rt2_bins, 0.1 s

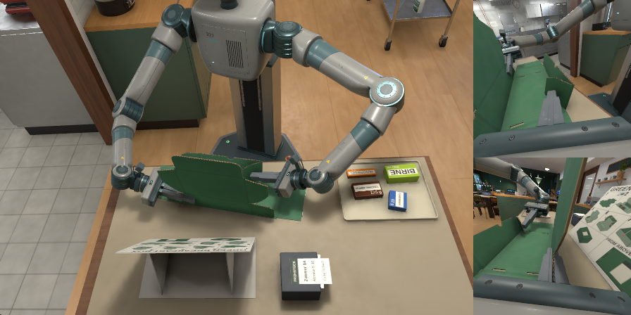R 688 111 54, -19 94 -29, 98 19 -4, 3. L 519 275 47, -4 -91 -41, -100 4 0, 0. Base. Camera 1229 644 1138, -54 -33 -77, -41 91 -10

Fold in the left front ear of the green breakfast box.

0 128 128 128 128 128 128 255 128 128 128 128 128 128 254 128 128 128
